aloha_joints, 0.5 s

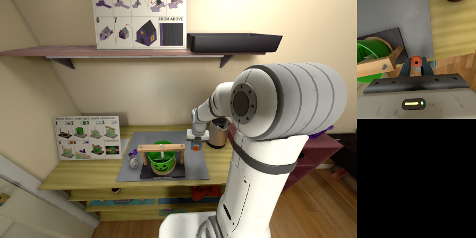R joints -4 8 127 0 45 -167, 438 28 188, 0 0 -100, -15 -99 0, 29. Torso joints 544. Base. Camera 10 146 728, 79 -3 -61, -4 -100 0
[-0.076, 0.134, 2.219, -0.003, 0.791, -2.916, 0.26, 0.544, 0.000, 0.000, 0.000]

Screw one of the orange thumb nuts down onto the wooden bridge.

[-0.271, 0.064, 2.107, -0.008, 0.976, -2.873, 0.23, 0.544, 0.000, 0.000, 0.000]
